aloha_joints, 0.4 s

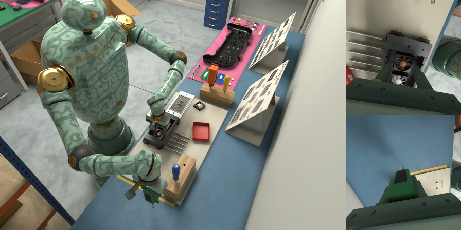R joints 62 32 -25 74 149 165 28, 563 -358 191, -1 0 -100, -100 1 1, 42. L joints 74 12 -94 98 99 -103 30, 389 -8 52, 1 0 -100, -100 0 -1, 56. Torso joints 337. Base. Camera 803 -659 1057, -30 59 -75, 89 46 1
[1.297, 0.207, -1.633, 1.713, 1.721, -1.795, 0.522, 0.51, 1.087, 0.556, -0.429, 1.290, 2.602, 2.875, 0.494, 0.38, 0.337, 0.000, 0.000, 0.000]

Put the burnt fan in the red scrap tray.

[1.260, 0.201, -1.640, 1.680, 1.675, -1.767, 0.483, 0.51, 1.089, 0.558, -0.432, 1.292, 2.603, 2.878, 0.493, 0.29, 0.337, 0.000, 0.000, 0.000]
